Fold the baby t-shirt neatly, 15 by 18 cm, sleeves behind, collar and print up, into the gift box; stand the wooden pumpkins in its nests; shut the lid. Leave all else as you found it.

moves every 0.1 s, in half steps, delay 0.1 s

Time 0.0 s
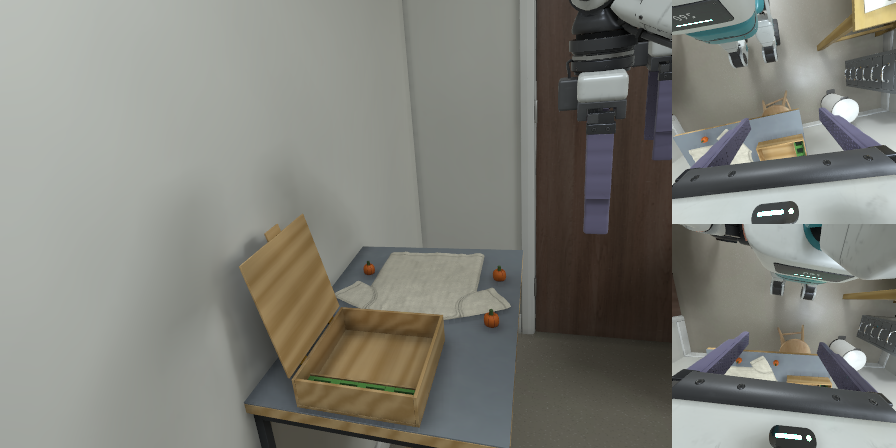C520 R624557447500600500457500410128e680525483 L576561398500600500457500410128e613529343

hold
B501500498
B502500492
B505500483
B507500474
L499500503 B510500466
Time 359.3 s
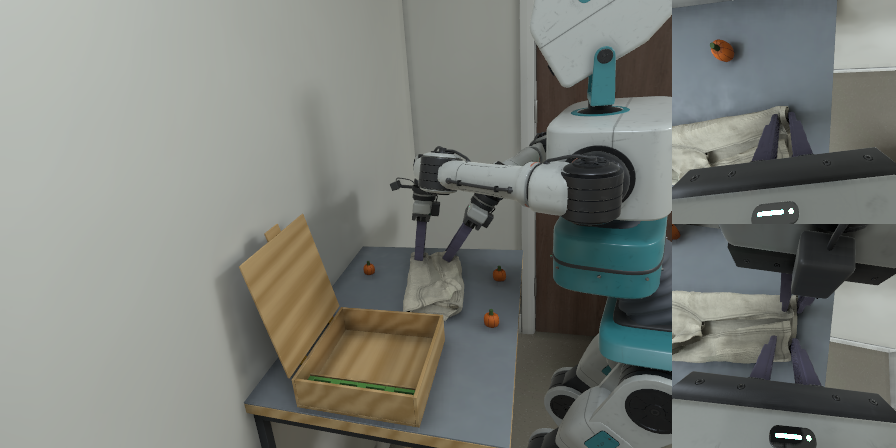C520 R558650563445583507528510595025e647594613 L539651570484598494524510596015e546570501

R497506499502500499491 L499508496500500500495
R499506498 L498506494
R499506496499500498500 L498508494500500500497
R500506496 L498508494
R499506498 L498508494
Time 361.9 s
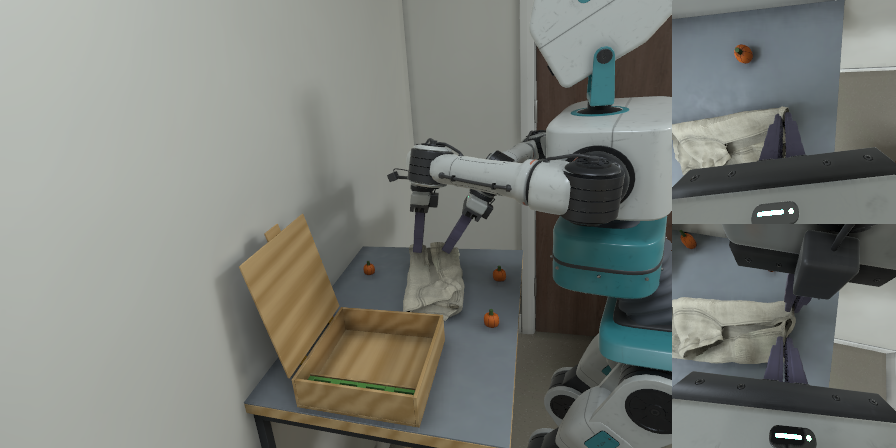C520 R557641558446584508527509596004e640592612 L538642565484599494524510597006e540564496

R495472481504500499500 L495472481504498499500
R494472479506498498500 L496472478504498499500
R494474477506498500500 L495472474504500499500
R495474474504500499500 L494474472504500499500
R494476472504500499500 L494478472504500499500
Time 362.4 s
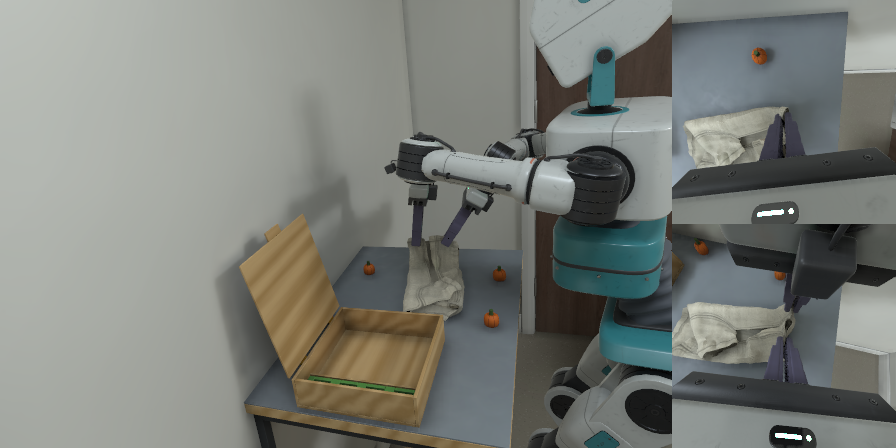C520 R555634552447584511526504596004e631589609 L537634559485599498524505597006e534559488

R494482472506498498500 L494482472506500498500
R494484472506498500500 L493484470
R494486472506500500500e461486480 L493486470504498499500
R494488472506500498500 L494488468506498498500
R493490469506498498500 L494490466506500498500
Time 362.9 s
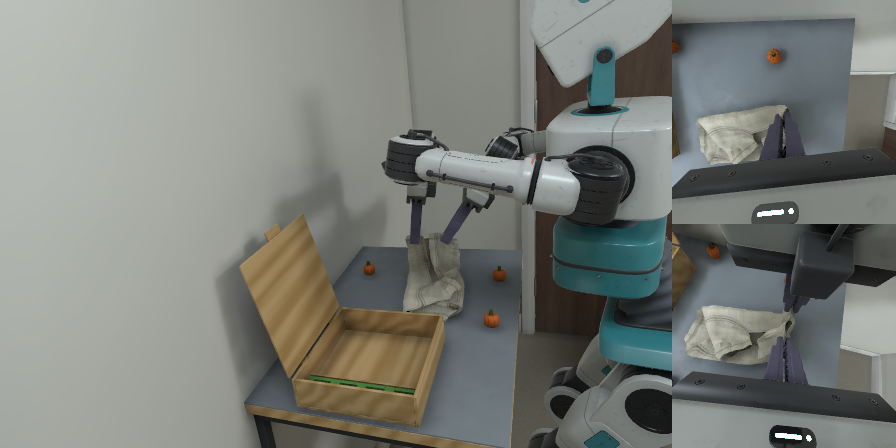C520 R554628544448584515526499597004e619586603 L535629551486599503523500597006e528555477

R494490466504498499500 L492490467504500499500
R494492466504498499500e462478472 L492492467504500499500
R492494467506498498500e460462472 L491494465506498498500
R492496467506498498500e463470469 L491498465506498498500
R494500468506498498500e467474468 L494500466506500498500
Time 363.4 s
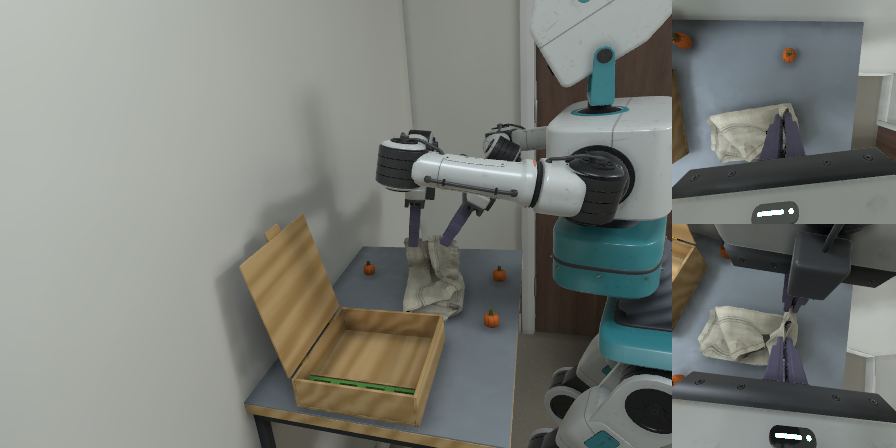C520 R552626535449584518524494597004e608580596 L533627541488599509522494597006e522554464

R494504468506498500500e467466468 L494504466506500498500
R494508466506498500500e466474461 L493508464506500498500
R494510466506498498500e469474462 L491510465506500498500
R493510469506500498500e471468462 L491512465506498498500
R493512469506498498500 L494514466506498498500
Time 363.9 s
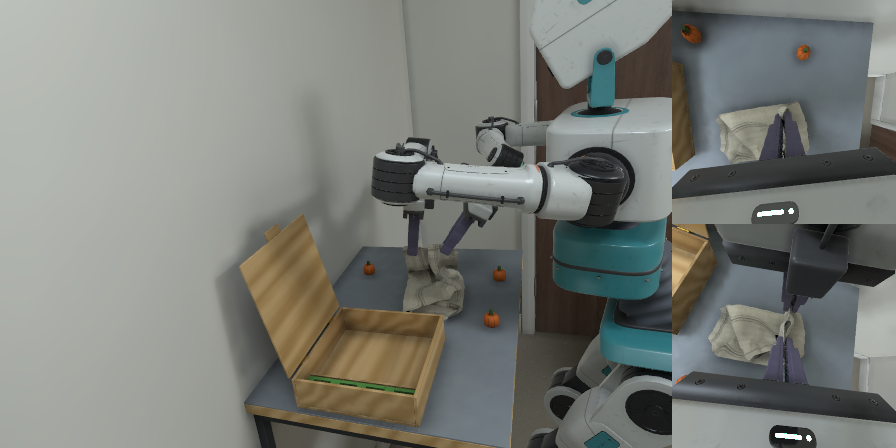C520 R550628526450583523523488597004e599573586 L531629531489598514522488597006e519555451

R493512469506498498500 L494514468506500498500
R496516472506498500500 L493516470506500498500
R495516474506498500500 L492514473506500500500
R495514476506500500500e480486463 L495514474506500500500
R496514478507500497500e482476462 L495516476506500498500
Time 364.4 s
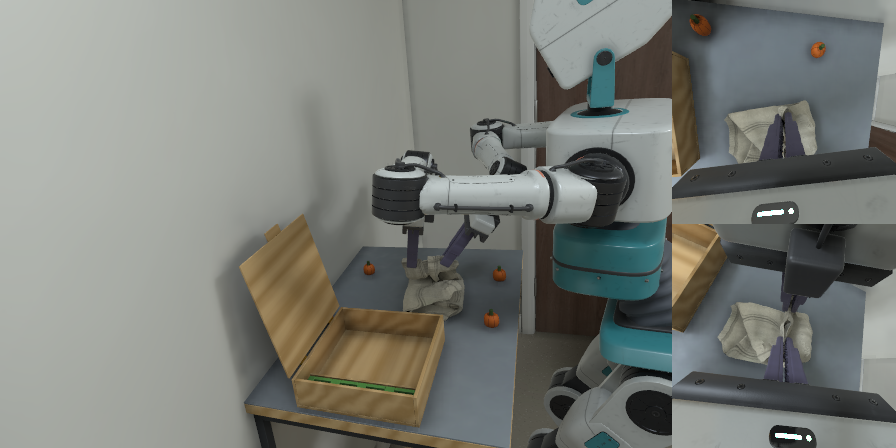C520 R548632518451583527521481596004e592571575 L529633523490597520521482596006e518559438

R496516478507498497500e485484465 L495518476506500498500
R494520479506498498500 L496520478506498498500
R495518481506500500500 L496518478506498498500
R497518482506500500500 L495518481508500499500
R498518484506498500500 L496518484506500500500
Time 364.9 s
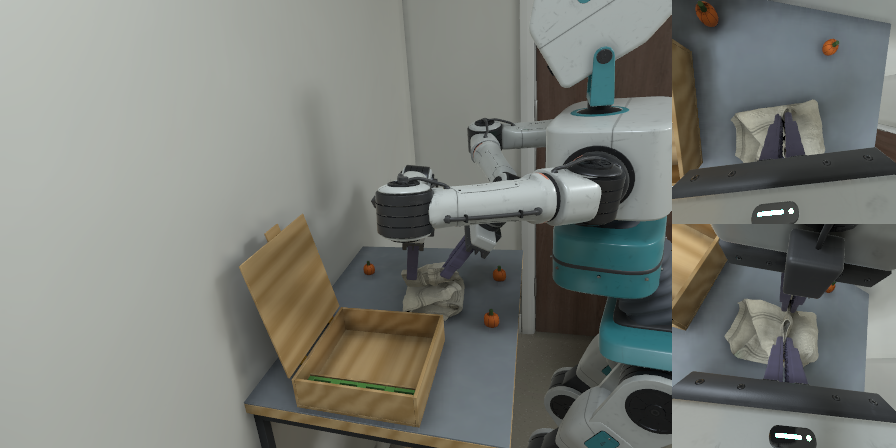C520 R547637512452581532521475595004e588569565 L527638517492596526520476595006e518562427

R498512490 L497512491504500499500
hold
hold
hold
hold
hold
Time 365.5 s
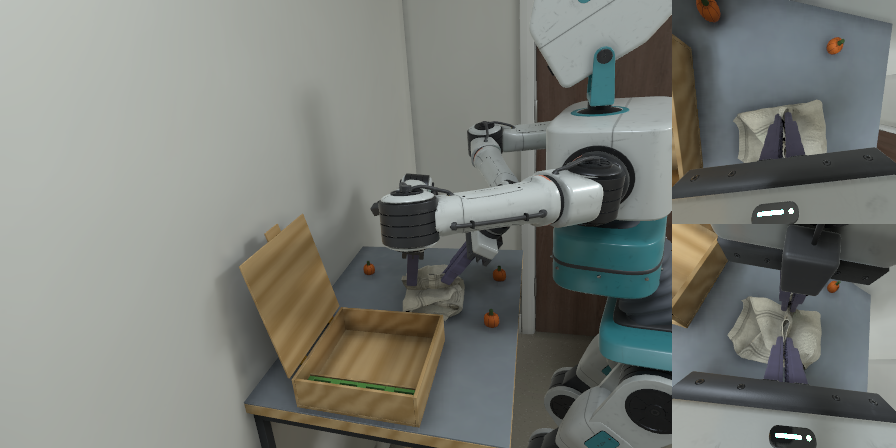C520 R547639511451581534520473594004e587570561 L527640515493595529520473594006e519564422

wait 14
R497500493499502498500 L500500494504500500500
R497502486497504499500 L498500488509500501500
R496502484 L496502484508500499500
R497500486498502501500 L497502486506500498500
R497502486496502501500 L498502490506500498500
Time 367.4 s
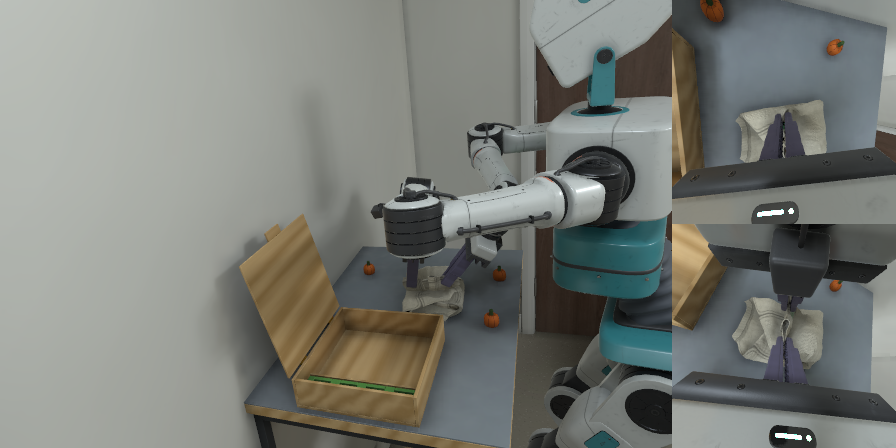C520 R546639508453581534522474594004e586571559 L527640513492594533520469593006e520566417

R497502486496502501500 L498502490508500499500
R496502489496502501500 L498502488506500500500
R497502491496502501500 L498502490506500498500
R499504492496502501500 L499504492506500498500
R499504492e500520496 L499504492506500498500
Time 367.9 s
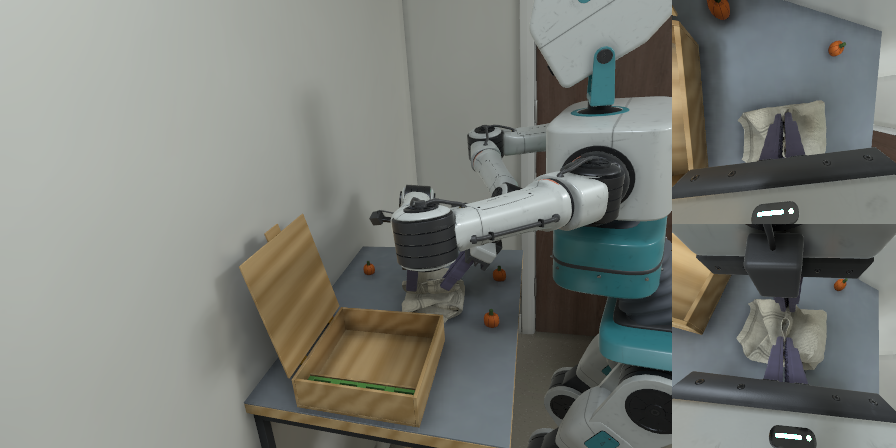C520 R545640505452582532524477594004e586572557 L526640510494592539520463591006e523567410

R499504492498500501500e501526497 L500506494504500499500
R499506492496502501500e501522497 L498506494504500500500
R498506494496502501500e502518499 L498508494504500500500
R498506494496500501500e501508504 L498508494504500499500
R499506496496500501500e499498498 L500508496504500499500
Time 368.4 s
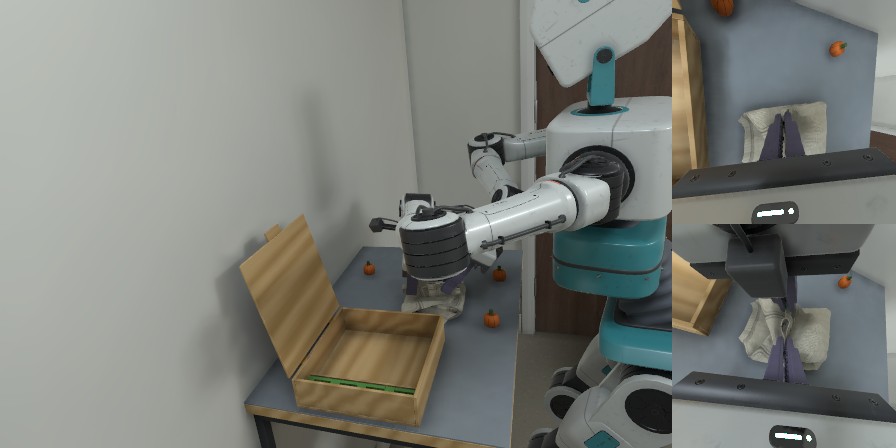C520 R545641503452582530525480595004e586577557 L526642508494590543520459589006e525569405

R500506496e499492496 L500508496504500499500
Re499492496 L499504498
R500502500
hold
hold
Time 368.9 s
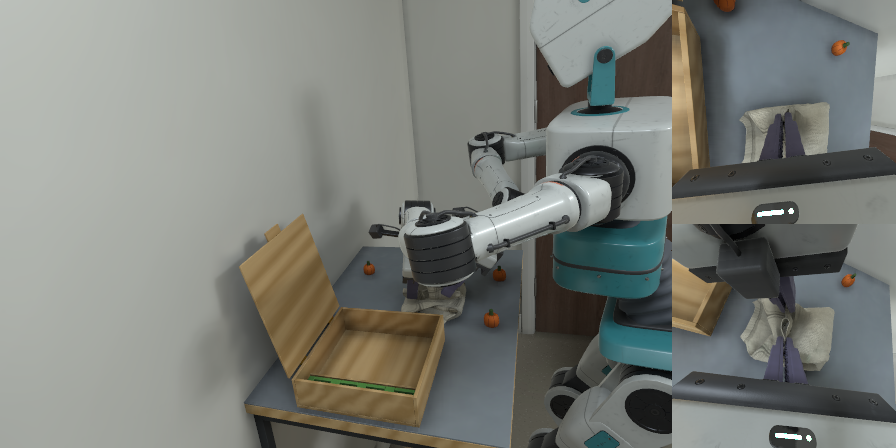C520 R545642502452583529525482595004e586576557 L526644507495589545519456588006e526570403

hold
hold
R501500502498502501500 L501500502 B500500502
R501500504 L502500506 B500500506
R500500506500502500500 L501500508500502500500 B500500510
R501500508 L502500510 B500500513
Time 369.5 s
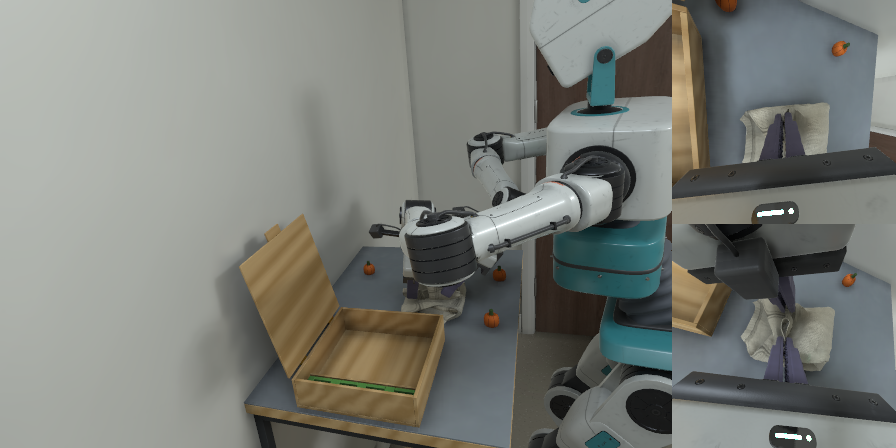C520 R545642502451583528525483595004e586576557 L526643507495589545518457588006e527570403

R502500512500504500500 L503500514500504500500 B500500515
R504500516500506500500 L504500518500506500500 B500500518
R504500518500506500500 L504500522500506500500 B500500520
R503500520500506500500 L505500526500506500500e486494525 B500500521
R505500524500508500500 L506502528500506500500e484496527 B500500521
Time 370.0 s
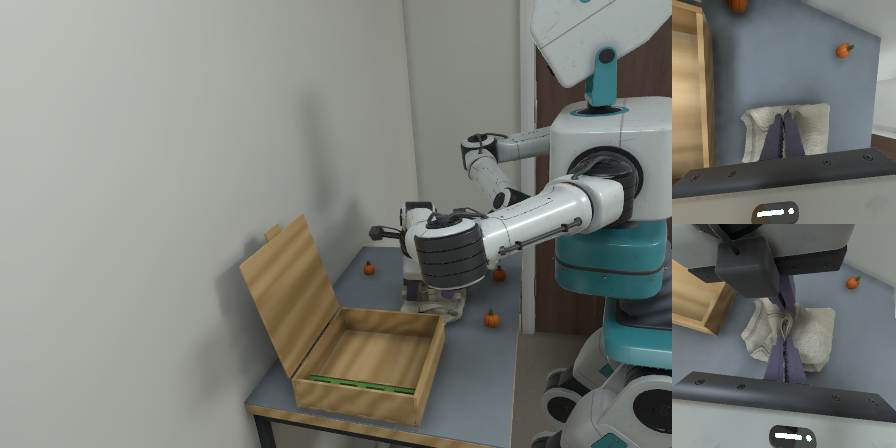C520 R544642499451583527523483596004e581576556 L525643504494589545516457589006e529570400

R505500526502508499500 L507500530500508500500e485500529 B500500520
R505500524502508499500 L505500530502508499500e486500526 B500500519
R505500524500508500500 L505498530503508501500 B500500517
R505502524499506498500 L506500528501506502500 B500500514
R504500522499506498500 L505500526500506500500 B500500511
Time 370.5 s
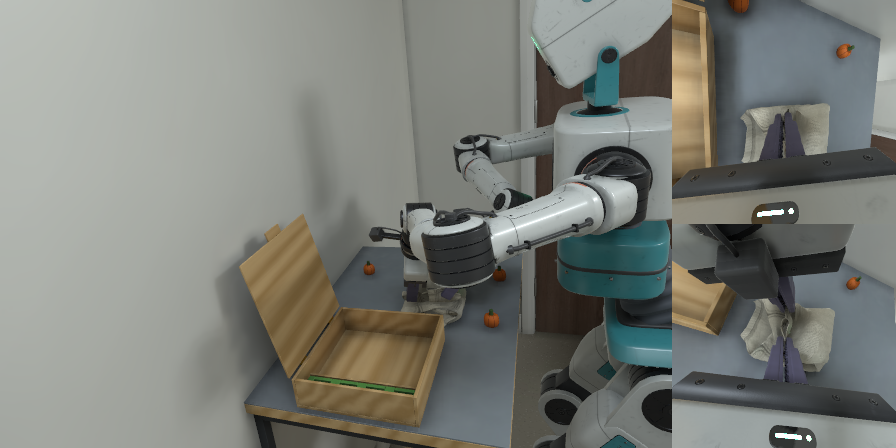C520 R544642499451583527523482596004e577576555 L525643504494589545516456588006e532569400

R503500518500506500500 L504500522500506500500 B500500508
R503500514 L502500516500504500500 B500500505
R502500512500504500500 L502500512500504500500
R502500510 L504500511
R500500506500502500500 L502500510
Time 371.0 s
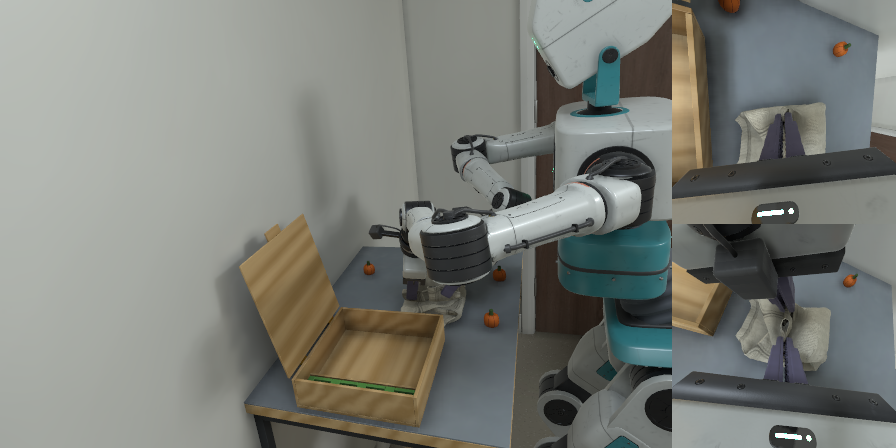C520 R545642502452583528525483595004e575577557 L526643507495589545519456588006e532569402

hold
hold
R500500500
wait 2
R499496498 L499496498502502499500
R499494496503502501500e497484491 L499492498
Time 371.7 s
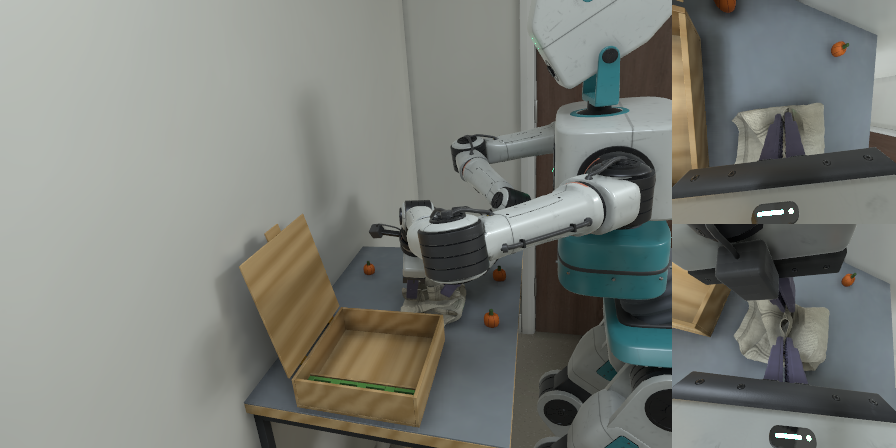C520 R545642502452583528526482595004e575577558 L526643508495589545519456588006e531569403

R498494494e496476482 L499492496502502499500
R500496494502502499500e496478484 L498496494502504499500
R500498494504502499500e497490486 L497500493504504499500
R497500493504504499500e497496480 L497500493506502498500
R497502491506504498500 L499500492506502498500
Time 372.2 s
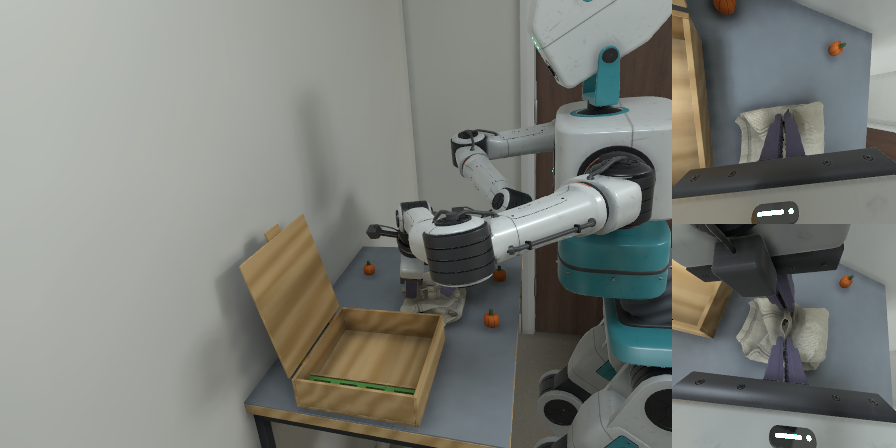C520 R544641501453582532528480594004e575573554 L525642506497588548521454586006e532569400

R497502491506504498500 L498502490506504498500
R498502490504502499500 L497504491
R499504492502502499509 L497504493502502499497
R498502494 L498502494
R499500496500500500510 L499500496500500500504
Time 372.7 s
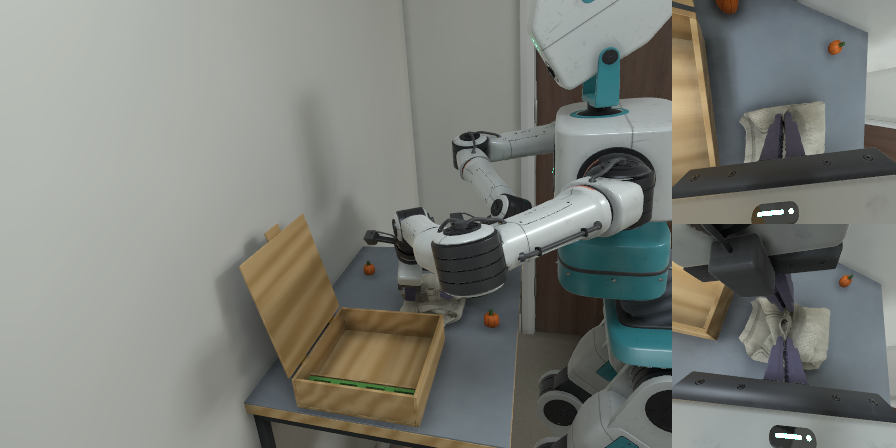C520 R544642498455582536530476592004e574573548 L525643504500586551522450584006e534571396

R499500498500500500506 L499500498
R499500498 L499500498
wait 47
R500500500500500500507 L500500500500500500508
L499500498
R499500498500500500510 L499500498500500500511
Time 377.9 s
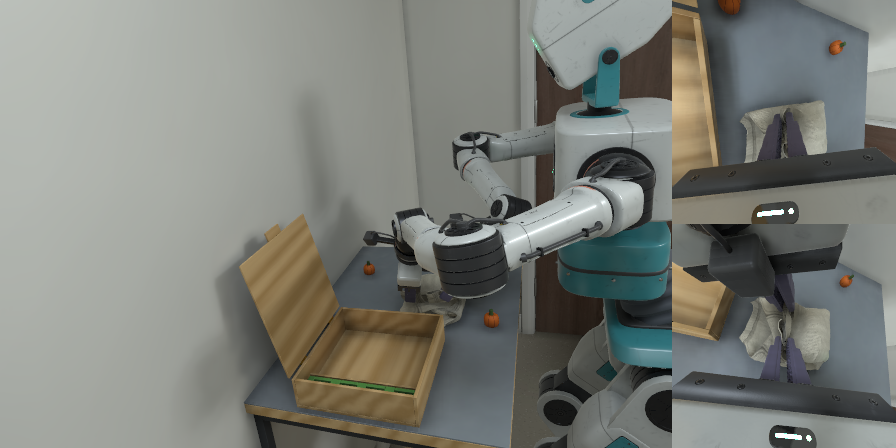C520 R543642498455582536530476592010e574573547 L524643503499586551522450584010e535571396

R499500496e500508496 L499500498
R499500496e501516497 L499500496
R497500493498500501500 L497500491498500501500
R493500488493500503500 L494500485494500502500
R493500481489500504500 L493500481490502502500
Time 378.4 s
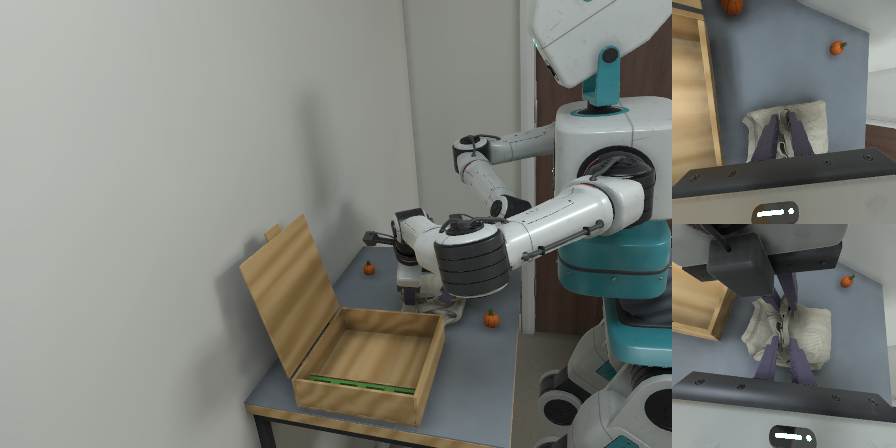C520 R543642497455582536530476592020e574575547 L524643502499586551522451584021e535571395

R492500478484500504500 L492500478487502500500
R491498476482500504500 L491500476485502501500
R492498478484500504500 L494498477482500503500
R495500481488500502500 L495498481482500503500
R497500486492500501503 L495498487484502502503
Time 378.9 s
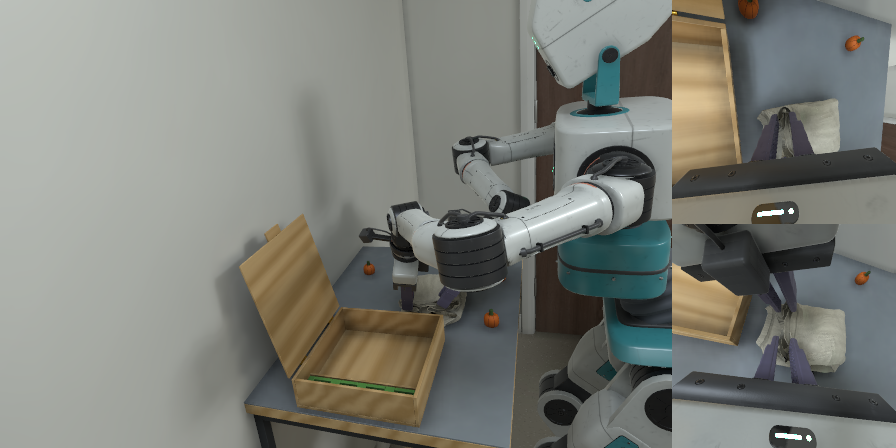C520 R541642491452584524531491595020e574576549 L522643496498592539524462589021e534568396

R499498492494500500500 L497498493485502501500
R501494497497500499508 L499494498487500500508
R503490501499500498500 L501490502487500500500
R504486500499500498518 L501486502487502500509
R504482500499500496500 L501482502489502500500
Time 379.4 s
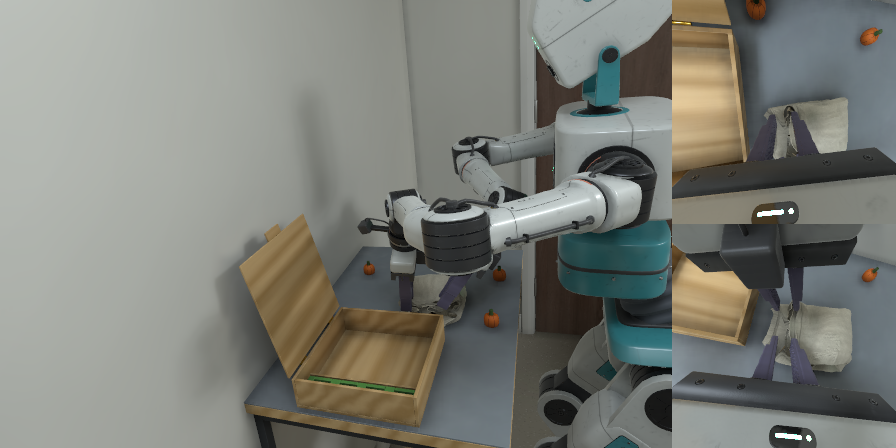C520 R541640489452585520531495595028e574576550 L521641494498596526525475594029e531565402

R504480500500500496511 L501480504489502500512
R505478502500500496500 L502478506489502500500
R508474504500500496513e499476503 L503476507490500502513
R509472507500500496500e499470503 L506474511489500500500
R508474505500500496500e498470507 L504474511489502500500
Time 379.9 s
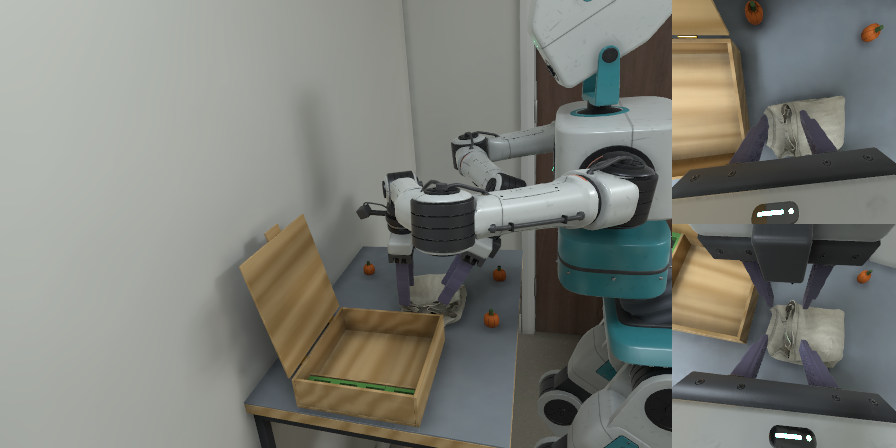C520 R542634489455587520531494595062e574572551 L522635495498599516527485595063e529561410

R504484505e501478502 L503484507
hold
hold
L500500500
R500502500 L500502500
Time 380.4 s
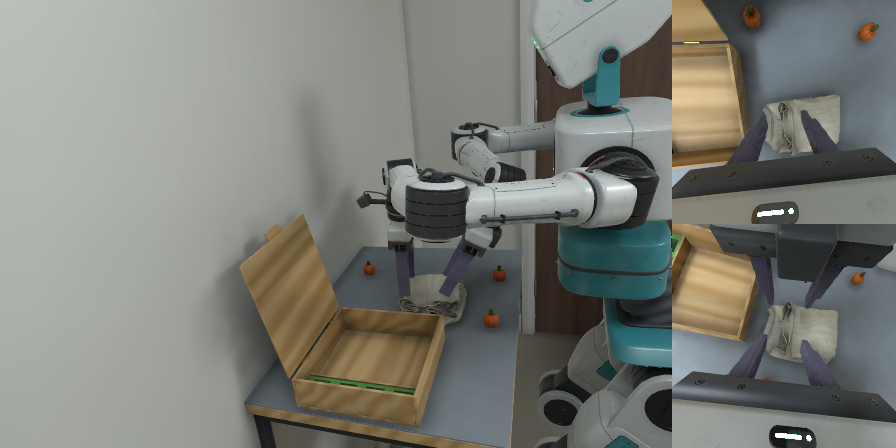C520 R543631490457588520531493595062e574568551 L522632497498599511527490596063e528558414

R502510499499502496500 L499508498499502498500
R501518497500504494500 L497518499499504496500
R499520498500504494500 L497522499500506496500
R499520498500502494500 L497520499
R499520498500502496500 L497518499499504498500e499504503
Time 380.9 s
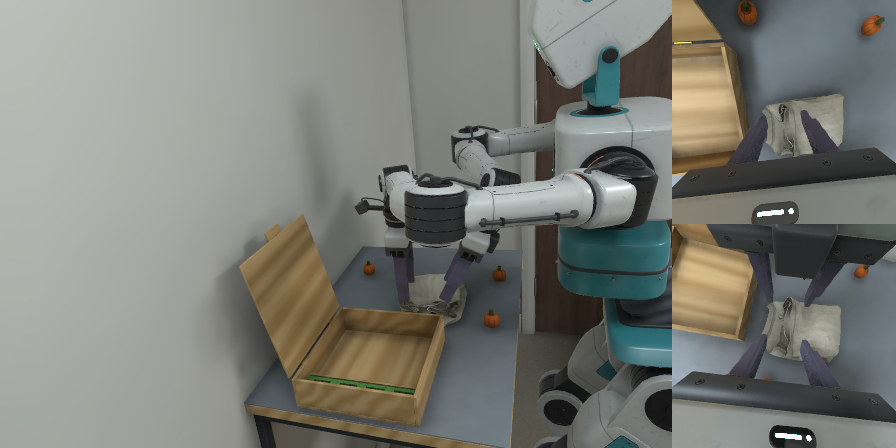C520 R543634490461590521533492594062e574570551 L522635497501599511530489595063e528560415

R499518498499502496497 L497518499499504496497e499502503
R499518498499502496500 L497518499
R499518498 L499518498499502498500
R501518497499502498500 L499518496499504498500
R499516498499502498500 L499516496499502498500
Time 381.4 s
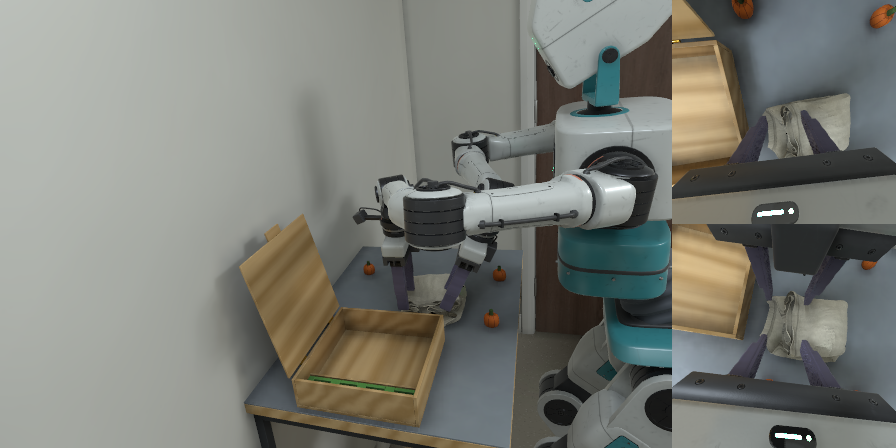C520 R543640489465591521534491594060e574573549 L521640496503599511533489594060e527562415

R499516498499502498500 L499516496499500498500
R500516496499502496500 L499516498499502498500
R500516496 L499516498499502498500
R499516498499502498500 L499516498
R499514498 L499514498499500498500
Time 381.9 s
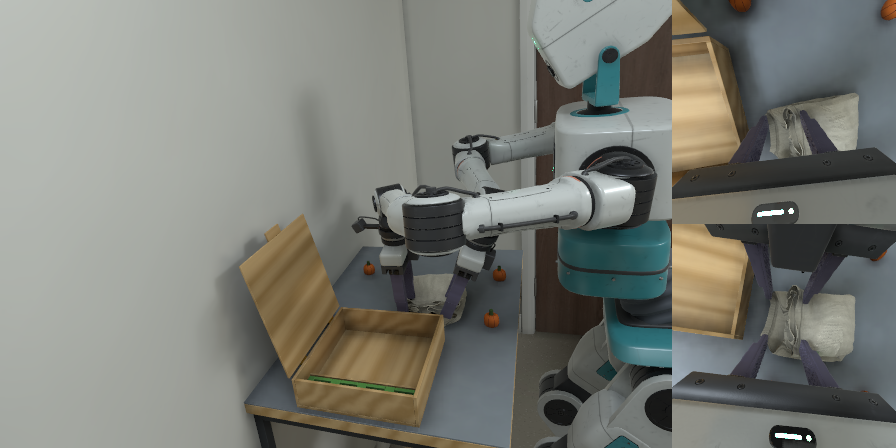C520 R543644488467592521536491593059e574575548 L521645495506599510534489593060e527564415

R499514496499502498500 L497514499499502498497
R499514496 L499514496
R499512496500502500500 L499512496499500498500
R499508498 L499508498
hold
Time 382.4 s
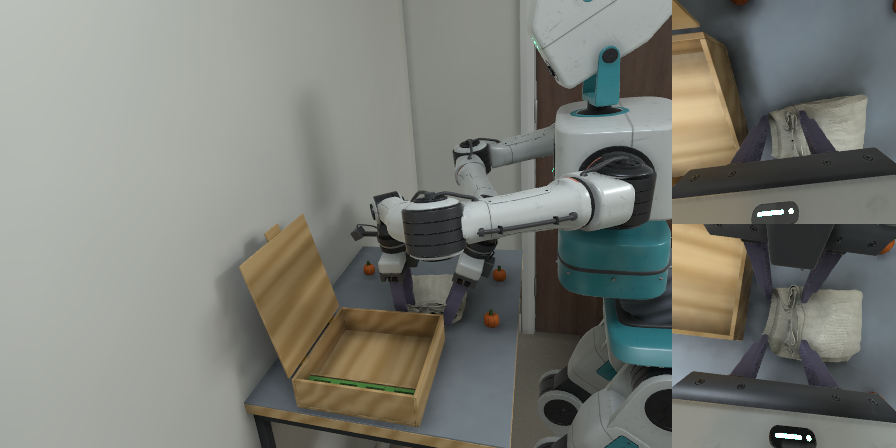C520 R543648488469592522537491592059e574577547 L521649495507599509534489593057e527566416

R500500500
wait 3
L500500500
R498504501 L500504500
R498506501 L500506500
R498506501 L500506500
R498504501500500500497 L501506502
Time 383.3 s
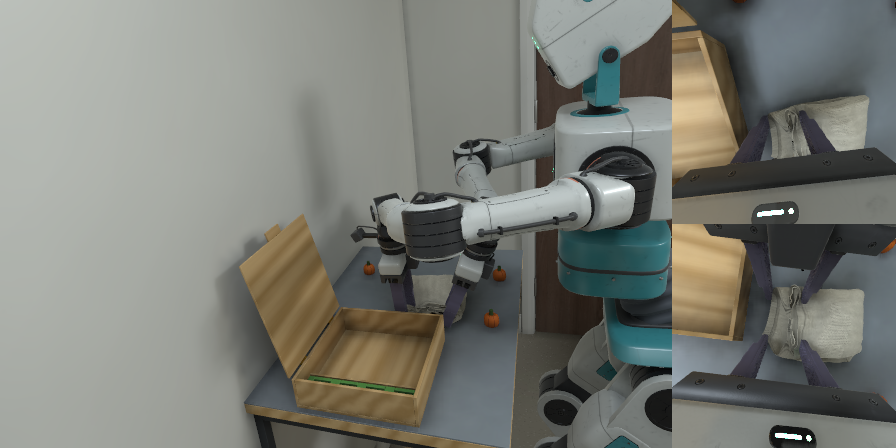C520 R543649488468592522537491592059e574578547 L521649495507599509534489593057e527567416

R499504503500500500509 L501506502
R499506503 L500506500
R498506501
R497506503500500500496 L500504500500500500495
R498506505 L501506504
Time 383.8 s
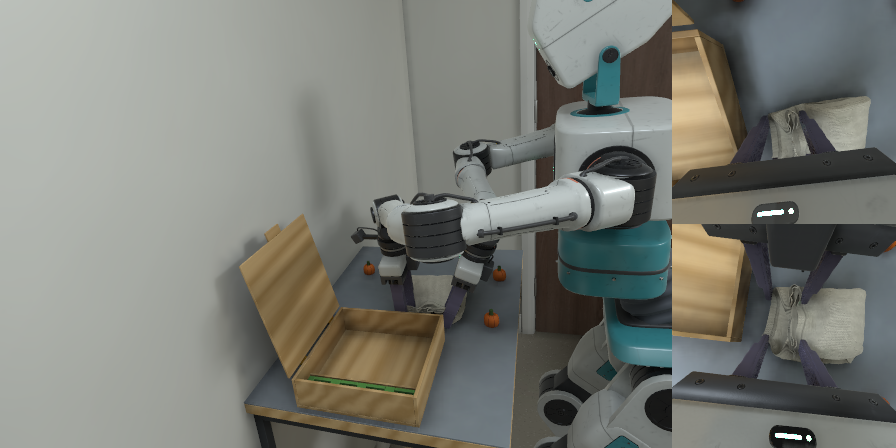C520 R542650488468592522537491592056e574578547 L521650495507599509534489593057e527567416

R500508506500500500490 L504506505500500500490
R501506508 L504506505
R501506508499500498493 L504506505500500500490
R500506506 L501506504500500500494
R500506506500500500494 L502506506499500498490
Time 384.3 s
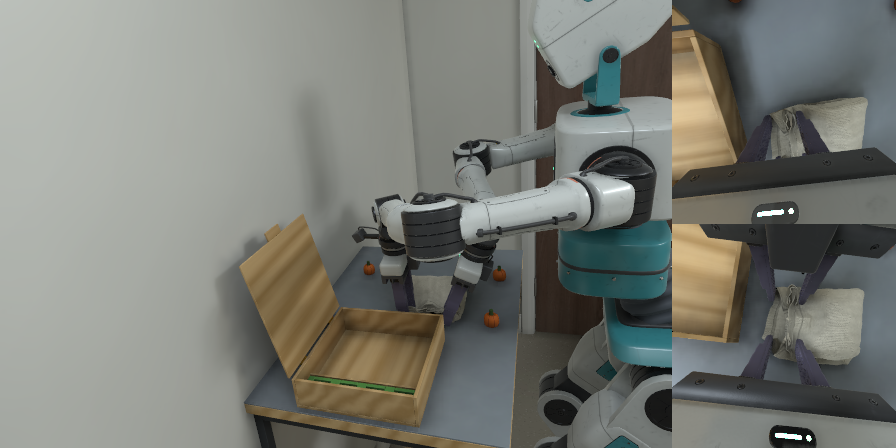C520 R542650489469592522537491592042e575578548 L521650496507599510534489593046e527567417

R500506506 L501506504499500498500
R502506506498500501495 L503506503500500500495
R502506506 L503508503
R502506506499500498494 L503508503497500499494
R503506507 L503506503
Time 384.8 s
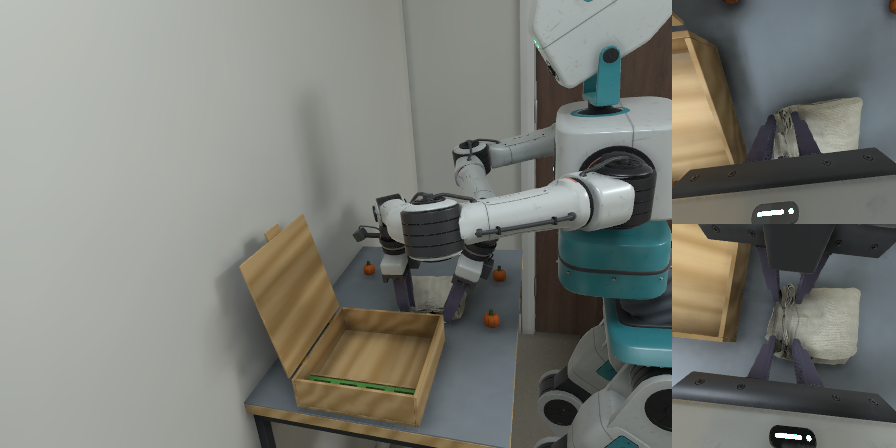C520 R543650490468592521537491592031e575578550 L522650497507599510534488593031e526567418

R500506506500500500495 L503508503497500499494
R500506506 L504508505500500500500
R502506506499500498494 L503508503500500500493
R503506507 L503506503
R502506506498500501493 L501508504497500499494
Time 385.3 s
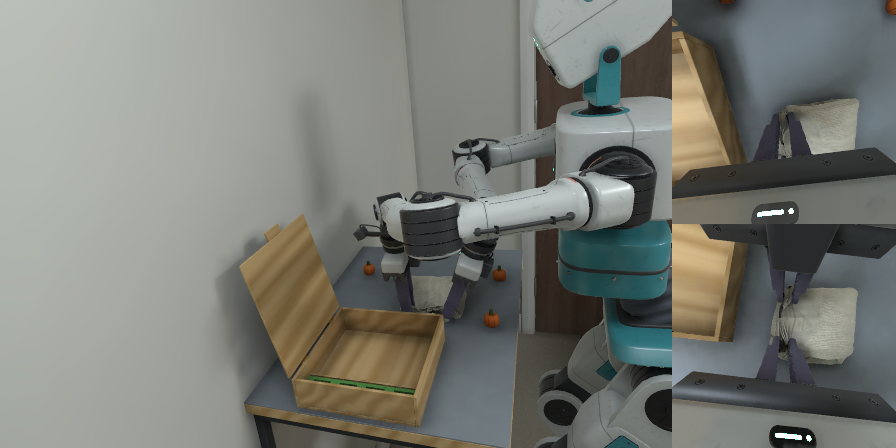C520 R543650492468592522537491592017e575578551 L522650499507599510534488593016e526567419

R502506506 L502508506
R502508506499502498496 L504506505500500500495
R503508507 L504506505
R503506507499500498495 L501508504
R503506507499500498495 L502506506
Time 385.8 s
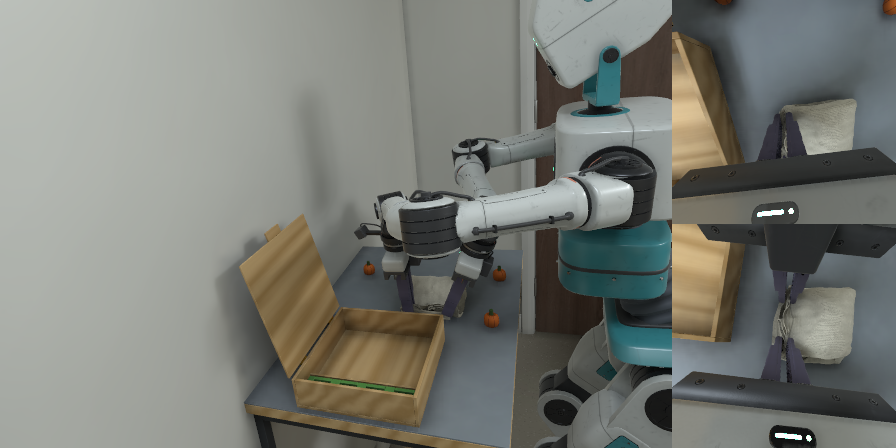C520 R544650493468592521538492592009e575578552 L523650500507599510534488593009e526567420

R502508506
hold
hold
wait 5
R502496506504498499500 L503496501497504499500
R504484505504496499500 L503486503496506500500
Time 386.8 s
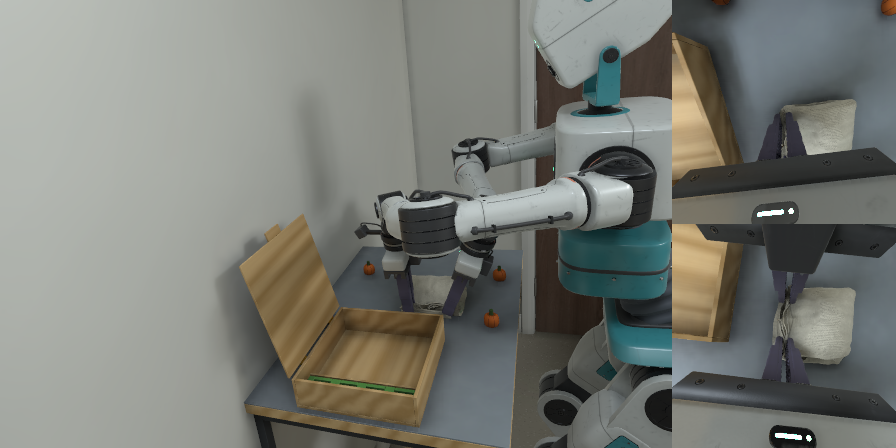C520 R544649494468592521538491592007e575578553 L523650500507599510534489593009e526567421

R502476506502496499500 L502478506
R502474506500498500500 L502474506496500501500
R504474505498500501500 L502474506
R502472506499500503500 L503474507498500501500
R501472508499500503500 L503472507498500501500
